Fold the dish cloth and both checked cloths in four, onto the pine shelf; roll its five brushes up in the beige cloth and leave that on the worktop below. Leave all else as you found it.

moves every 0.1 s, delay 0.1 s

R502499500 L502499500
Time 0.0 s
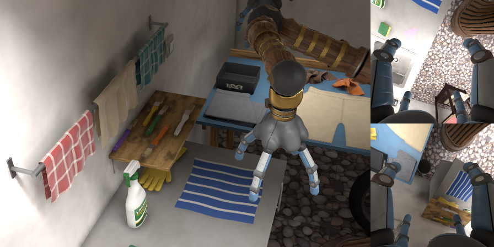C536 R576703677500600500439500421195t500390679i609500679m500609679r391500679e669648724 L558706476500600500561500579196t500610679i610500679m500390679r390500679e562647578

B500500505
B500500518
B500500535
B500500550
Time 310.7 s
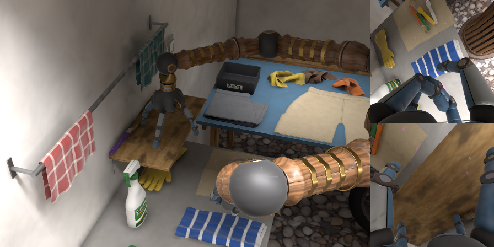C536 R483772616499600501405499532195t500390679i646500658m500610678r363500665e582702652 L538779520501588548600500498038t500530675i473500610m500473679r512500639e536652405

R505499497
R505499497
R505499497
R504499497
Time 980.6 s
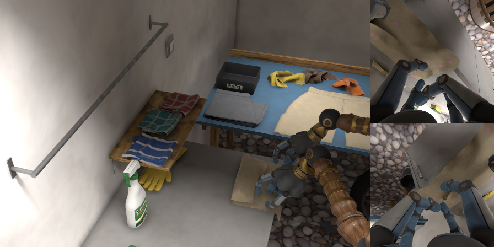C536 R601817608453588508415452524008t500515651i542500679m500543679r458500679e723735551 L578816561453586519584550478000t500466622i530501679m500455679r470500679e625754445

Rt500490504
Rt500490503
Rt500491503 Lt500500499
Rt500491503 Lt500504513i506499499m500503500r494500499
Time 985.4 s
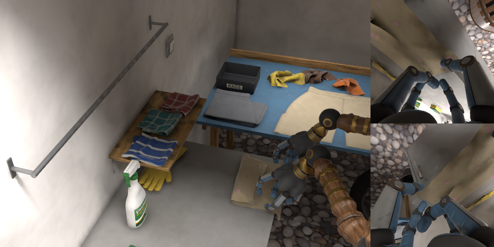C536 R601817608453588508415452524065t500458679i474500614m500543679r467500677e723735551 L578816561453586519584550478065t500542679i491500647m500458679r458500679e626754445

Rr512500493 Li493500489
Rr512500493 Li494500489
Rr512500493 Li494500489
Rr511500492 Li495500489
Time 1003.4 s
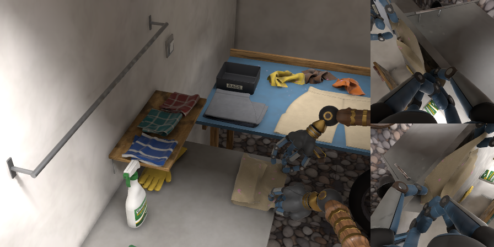C536 R596818609437576484423441526038t500470675i475500613m500527679r516500647e730734578 L583819559453563562566572477000t500503674i475500613m499485680r516500647e621745416

R498499500499500496500
R498500500499500495500
R499500501498500494500
R499500501498500493500
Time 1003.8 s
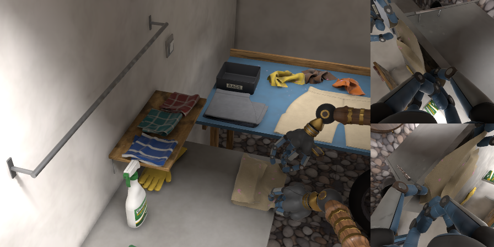C536 R595818609441579483420446527038t500470675i475500613m500527679r516500647e727736578 L583819559453563562566572477000t500503674i475500613m499485680r516500647e621745416

R498500500498500492500
R499500500498500492500
R499501501498500491500
R499501501498500491500
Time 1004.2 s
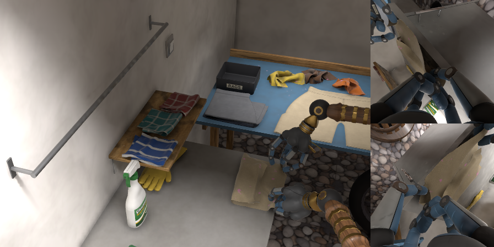C536 R595818610450584480415457529038t500470675i475500613m500527679r516500647e722740580 L583819559453563562566572477000t500503674i475500613m499485680r516500647e621745416

R499501500498500491500
R500502500498500491500
R499502500498500492500
R499502500498500492500
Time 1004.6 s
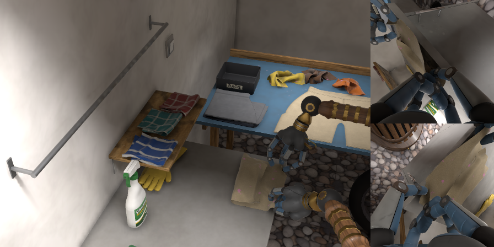C536 R595819610462590477410469531038t500470675i475500613m500527679r516500647e715743582 L583819559453563562566572477000t500503674i475500613m499485680r516500647e621745416

R500503500499500492500
R500503500499500492500
R501502500498500493500
R501500500498500494500
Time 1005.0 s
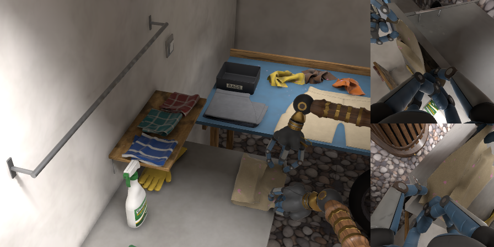C536 R595821610473593475407481531038t500470675i475500613m500527679r516500647e708747584 L583819559453563562566572477000t500503674i475500613m499485680r516500647e621745416

R505500499499500495500
R507500499499500496500
hold
hold
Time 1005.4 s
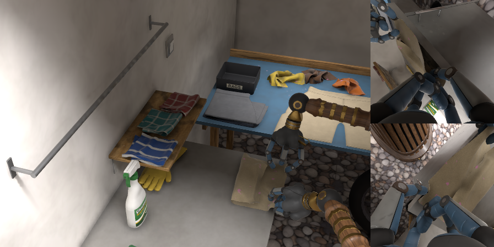C536 R597821610480594472406489532038t500470675i475500613m500527679r516500647e705748585 L583819559453563562566572477000t500503674i475500613m499485680r516500647e621745416

hold
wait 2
R502499499
hold
hold
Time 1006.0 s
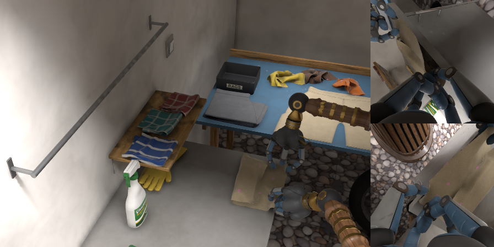C536 R597821610480594472406490532038t500470675i475500613m500527679r516500647e705748585 L583819559453563562566572477000t500503674i475500613m499485680r516500647e621745416

R501500500
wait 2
R501499499
Rt500505504m500494500
hold
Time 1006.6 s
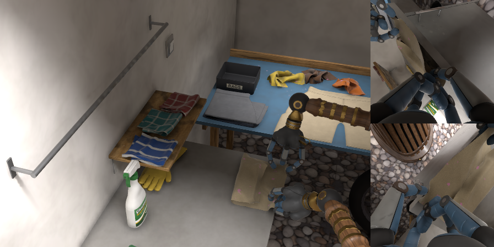C536 R597821610480594472406490532038t500470675i475500613m500527679r516500647e705748585 L583819559453563562566572477000t500503674i475500613m499485680r516500647e621745416

Rt500505504m500494500
Rt500506503m500494500
Rt500509500m500494500
Rt500512498m500494500
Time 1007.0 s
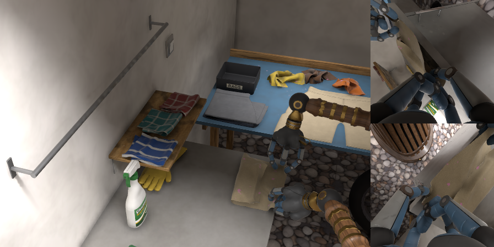C536 R597821610480594472406490532024t500477681i475500613m500520679r516500647e705748585 L583819559453563562566572477000t500503674i475500613m499485680r516500647e621745416

Rt500516494m500493498
Rt500519491m500491497
Rt500520489m500491496
Rt500520489m500491496
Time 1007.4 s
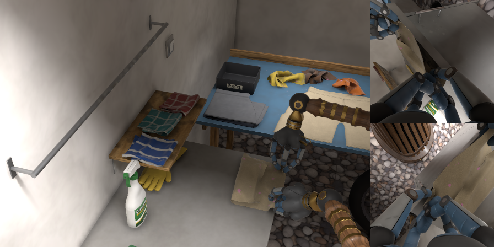C536 R598821610481594472406490532009t500484680i475500613m500513678r516500647e705748585 L583819559453563562566572477000t500503674i475500613m499485680r516500647e621745416

Rt500520489m500493497
Rt500520488
Rt500520488
hold
Rt500520488
hold
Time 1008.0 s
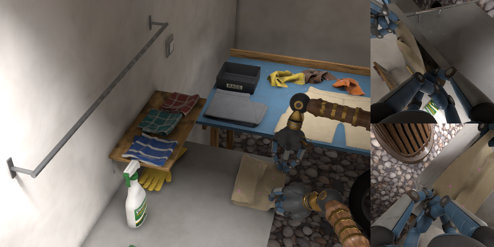C536 R599822609482594472406491532000t500489680i475500613m500507676r516500647e705748585 L583819559453563562566572477000t500503674i475500613m499485680r516500647e621745416

hold
Rt500520488
hold
Rt500520489
Rt500519489
Rt500518490
Rt500514492
Rt500511494 L500499500e496499500
R495497501t500507496 L500497500500500498500
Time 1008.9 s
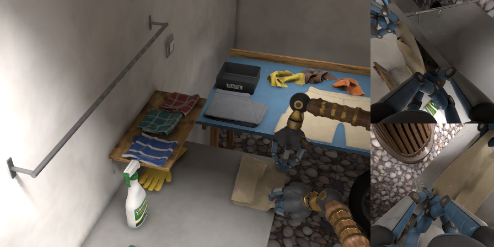C536 R599821610482594472406491532000t500489681i475500613m500507676r516500647e705748585 L583819559453563562566572477000t500503674i475500613m499485680r516500647e621745416

R495495501501501502500t500504497 L499496500499500497500
R496493500501501503500t500501499 L499496500499500497500
R498492500501500503500t500500499 L500495500499500497500
R501492499501500502500t500502498 L500494499499500497500
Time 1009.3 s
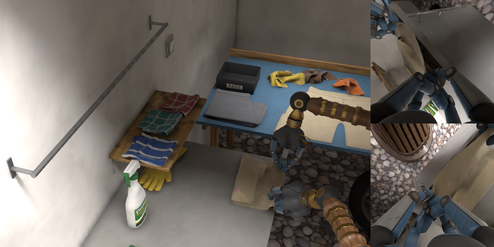C536 R597819610479594473406489532000t500487682i475500613m500504675r516500647e706747585 L583818559456565561569569477000t500503674i475500613m499485680r516500647e619744416

R502492499501500502500t500503498 L500493500499500496500
R502491499501500502500t500505497 L500492500498500496500
R501491499t500506497 L500492500498500496500
R501491499500500502500 L498492500498499495500
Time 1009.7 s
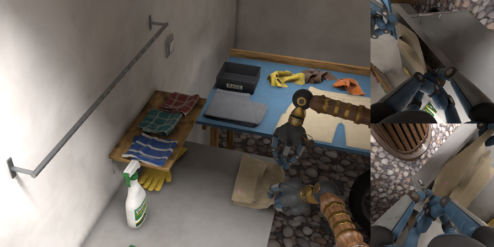C536 R597816610477594474406486532000t500487681i475500613m500504674r516500647e708747584 L583815559459569560572565475000t500503674i475500613m499485680r516500647e617744416

R500491500t500506497 L498492500498499495500
R499490500501500501500 L498492501498500495500
R498490500501500501500t500505497 L497491501498500495500
R497490501501500501500 L497491501498500495500
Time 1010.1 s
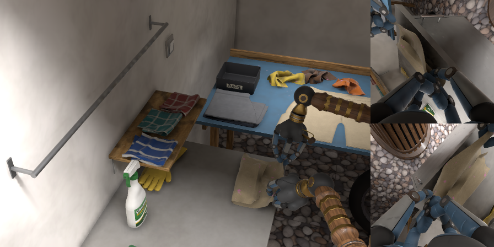C536 R597812610475594475407484532000t500488680i475500613m500505675r516500647e709746584 L581812560465574557578557473000t500503674i475500613m499485680r516500647e615744416

R496490502501500501500t500505497 L496491501498500495500e492502504
R496490502501500501500t500505497 L495492501498500494500e492502505
R496491502501500501500t500505496 L495492501497500494500e495502507
R496491501 L495491501497499495500e497502508
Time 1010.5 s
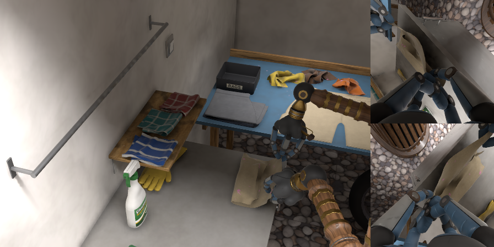C536 R595807611474594476407482532000t500490680i475500613m500506676r516500647e708747584 L579808560471579555582549472000t500503674i475500613m499485680r516500647e612745418

R496492501t500506496 L496492502498499495500
R495492502501500500500t500507495 L495493502498500495500
R494492502t500508495 L494493501498500495500
R494493502 L494493501498500496500
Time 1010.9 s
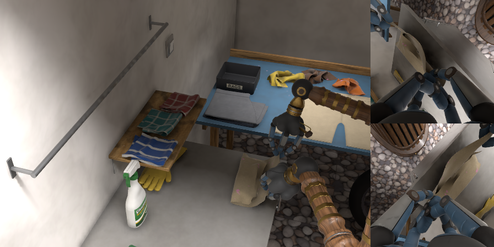C536 R593804612474594477407481532000t500490678i475500613m500506676r516500647e706747584 L577805561477583552586542471000t500503674i475500613m499485680r516500647e611746422

R494494501t500508495 L494493502498500496500
R495494501501501500500 L494494502498499496500
R495494501 L495495501498500497500
R495495501 L496495501499500497500
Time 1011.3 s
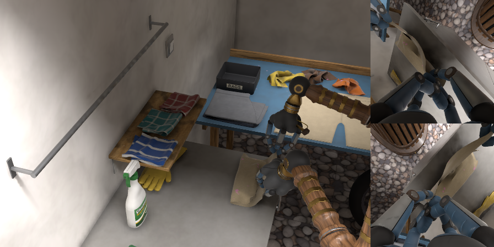C536 R590802613474594478407481532000t500490678i475500613m500506676r516500647e702749585 L574803562482585549589536470000t500503674i475500613m499485680r516500647e611748426

R495496501 L497495501499500497500
R496497501 L496496501499500497500
R498497501 L497497501499500498500
hold
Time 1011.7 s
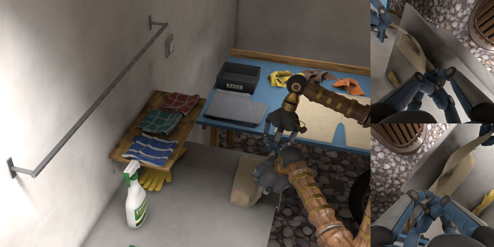C536 R587800614473594478407481532000t500490678i475500613m500506676r516500647e699750585 L573801563486587548590531469000t500503674i475500613m499485680r516500647e611749429

hold
hold
hold
hold
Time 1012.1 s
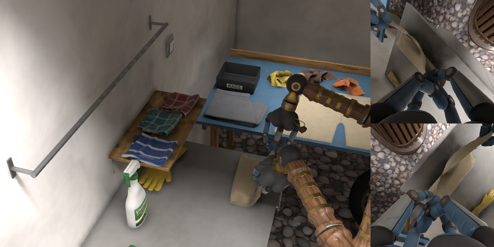C536 R587800614473594478407481532000t500490678i475500613m500507676r516500647e699750585 L572801563487587547590531469000t500503674i475500613m499485680r516500647e612749430

L502499498
hold
hold
hold
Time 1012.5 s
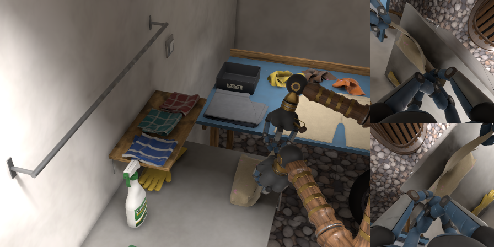C536 R587800614473594478407481532000t500490678i475500613m500507676r516500647e699750585 L572801563487587547590531469000t500503674i475500613m499485680r516500647e612749430

hold
hold
hold
hold
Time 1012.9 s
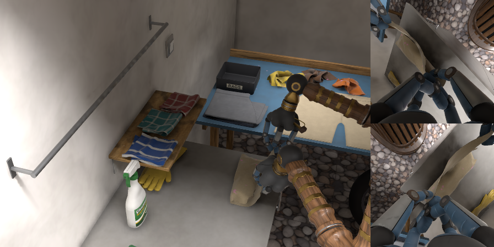C536 R587800614473594478407481532000t500490678i475500613m500507676r516500647e699750585 L572801563487587547590531469000t500503674i475500613m499485680r516500647e612749430

R499499500 L500498500
R498498500 L499498500500500499500
R498498500501500499500 L498498500
R498498500 L497497500499500498500
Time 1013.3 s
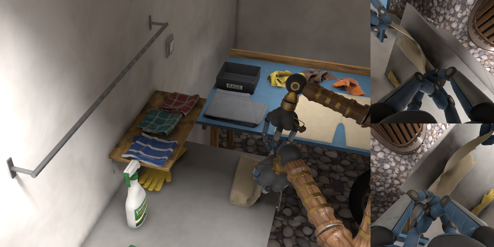C536 R587800615474594478407481532000t500490678i475500613m500507676r516500647e698750585 L572800563487587547590530469000t500503674i475500613m499485680r516500647e612749431

R498497500500500499500 L497497500
R498497500500500499500 L497497500500500498500
R497497500 L497496500500500498500
R496497501501500499500 L496496500499500498500
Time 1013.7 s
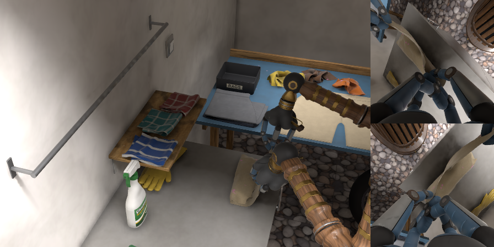C536 R585799615475595479407483532000t500490678i475500613m500507676r516500647e695751585 L570799563490588547591527469000t500503674i475500613m499485680r516500647e612750433

R496496501 L495496500499500498500e498503508
R496496501500500499500 L495496501499499498500e498502508
R495497501500500498500 L495496501499499498500
R495497501 L496496501499500497500
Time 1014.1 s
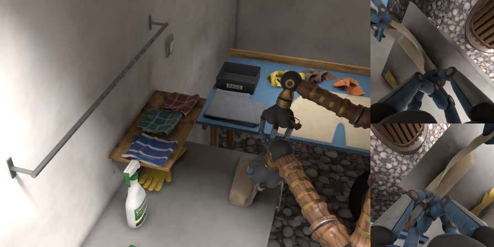C536 R583797616477595479407484532000t500490678i475500613m500507676r516500647e692752585 L568798564493589545592523469000t500503674i475500613m499485680r516500647e612751436

R496496501501500499500 L495496501
R495496502501500499500 L495495501500500498500
R495496502 L494495501499500497500
R495496501500500498500 L494496501499500497500
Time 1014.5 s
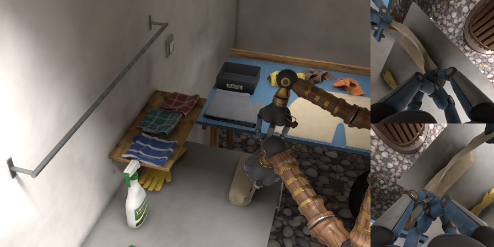C536 R580796617478596480406486532000t500490678i475500613m500507676r516500647e687753586 L566796564496590544593519469000t500503674i475500613m499485680r516500647e613752440

R494496501 L494496501499500498500
R494496501500500499500 L494496501499500498500
R495497501501500498500 L494496501499500498500
R495497502 L495496501499500498500
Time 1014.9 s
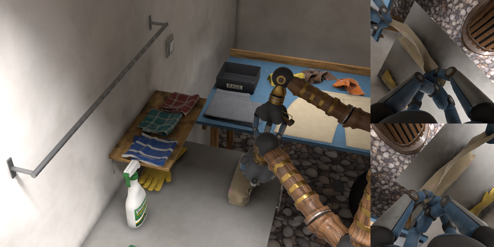C536 R578795618481596480406488532000t500490678i475500613m500507676r516500647e682754585 L563795566500590543594515468000t500503674i475500613m500485680r516500647e614753446

R495497501500500499500 L495496501499500498500
R495497501500500499500 L495496500499500498500
R495497501500500499500 L495497501
R496497501500500499500 L495497500499499499500
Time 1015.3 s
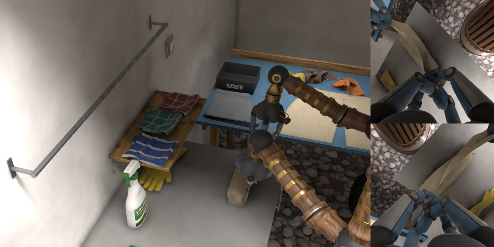C536 R575794619483596480406490532000t500490678i475500613m500507676r516500647e676755585 L560793566503591542594512468000t500503674i475500613m500485680r516500647e615754453

R496497501 L496497500499500498500
R497497500500500499500 L497497501
R498498500 L497498500500500499500
R498498500 L498498500
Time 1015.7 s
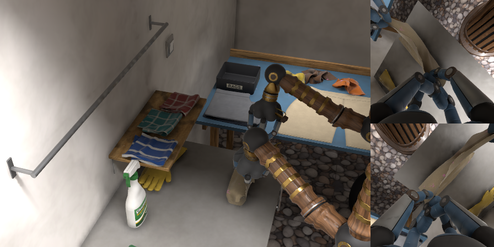C536 R574793620484597480406491532000t500490678i475500613m500507676r516500647e672755585 L558793567505591541594509468000t500503674i475500613m500485680r516500647e616755458

L499498499
R500499499
hold
hold
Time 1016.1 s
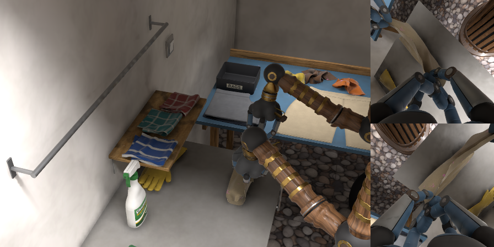C536 R573793620484597480406491532000t500490678i475500613m500507676r516500647e671755585 L557792567505591541594509468000t500503674i475500613m500485680r516500647e617755459

hold
hold
hold
hold
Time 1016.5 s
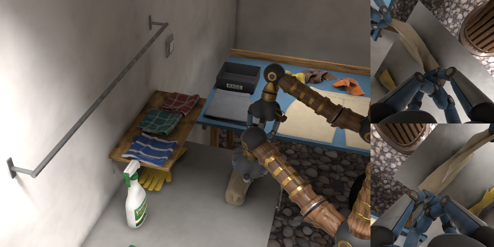C536 R573793620484597480406491532000t500490678i475500613m500507676r516500647e671755585 L557792567505591541594509468000t500503674i475500613m500485680r516500647e617755459

hold
hold
hold
hold
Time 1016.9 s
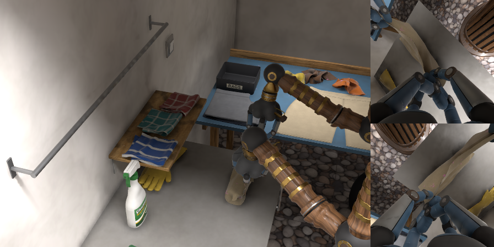C536 R573793620484597480406491532000t500490678i475500613m500507676r516500647e671755585 L557792567505591541594509468000t500503674i475500613m500485680r516500647e616755459

hold
hold
hold
R500498499
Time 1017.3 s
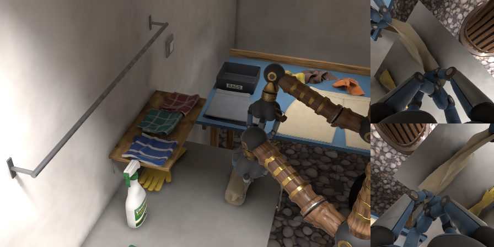C536 R573793620484597480406491532000t500490678i475500613m500507676r516500647e671755585 L557792567505591541594509468000t500503674i475500613m500485680r516500647e616755459

L500499499
R500497500
R499496500 L499498500
R499496500
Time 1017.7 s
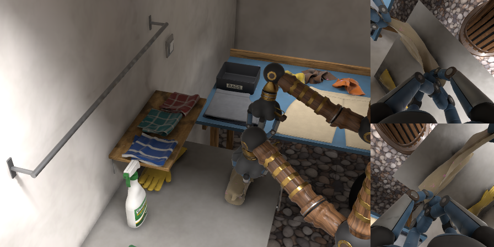C536 R572792620484597480406491532000t500490678i475500613m500507676r516500647e670755585 L557792567505591541594509468000t500503674i475500613m500485680r516500647e617755460

R499496500 L499498499
R499495499 L499498499
R499495499 L499498500
R499496499 L500498500
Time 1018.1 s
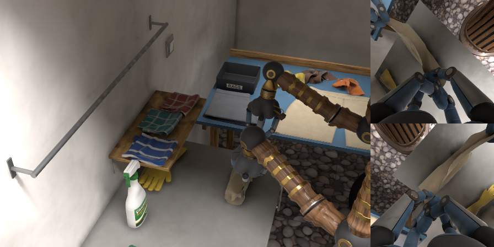C536 R572791620484597480406491532000t500490678i475500613m500507676r516500647e669755585 L556792567505591541594509468000t500503674i475500613m500485680r516500647e617755461

R499496500 L500498499500500499500
R499496500 L499498499
R499496499 L499498499
R500496499
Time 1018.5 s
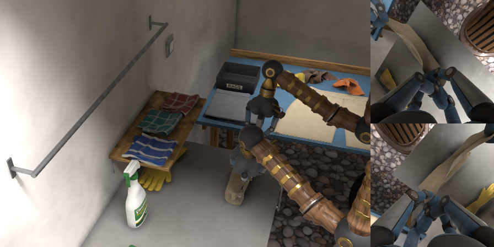C536 R571789621484597480406491532000t500490678i475500613m500507676r516500647e667755585 L556791568506591541594508468000t500504674i475500613m500485680r516500647e617755463

hold
R501498499 L501499499
hold
hold
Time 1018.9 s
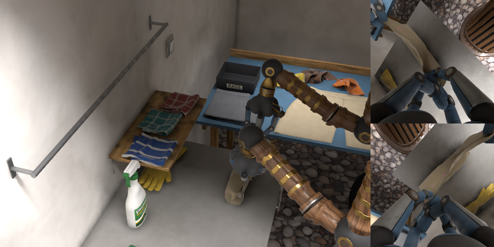C536 R570788621484597480406491532000t500490678i475500613m500507676r516500647e666755585 L555791568506591541594508468000t500504674i475500613m500485680r516500647e617755463

hold
hold
hold
hold
hold
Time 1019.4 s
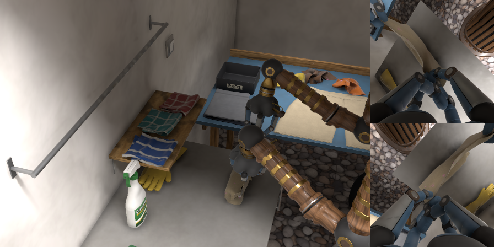C536 R570788621484597480406491532000t500490678i475500613m500507676r516500647e666755585 L555791568506591541594508468000t500504674i475500613m500485680r516500647e617755463

hold
hold
hold
hold
hold
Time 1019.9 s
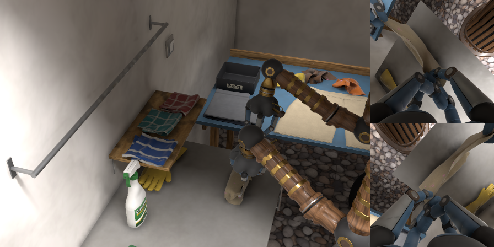C536 R570788621484597480406491532000t500490678i475500613m500507676r516500647e666755585 L555791568506591541594508468000t500504674i475500613m500485680r516500647e617755463

hold
hold
hold
hold
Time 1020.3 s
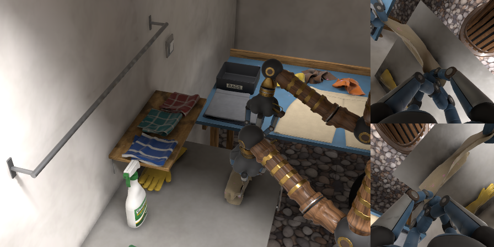C536 R570788621484597480406491532000t500490678i475500613m500507676r516500647e666755585 L555791568506591541594508468000t500504674i475500613m500486680r516500647e617755463

hold
hold
hold
hold
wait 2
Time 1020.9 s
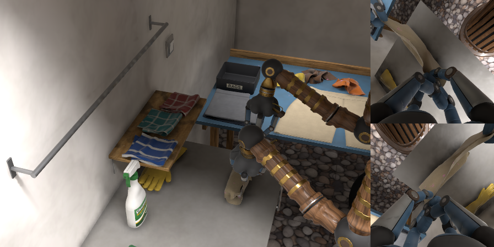C536 R571788621484597480406491532000t500490678i475500613m500507676r516500647e666755585 L555791568506591541594508468000t500504674i475500613m500486680r516500647e617755463

hold
hold
L500499499
R500500500 L499499499
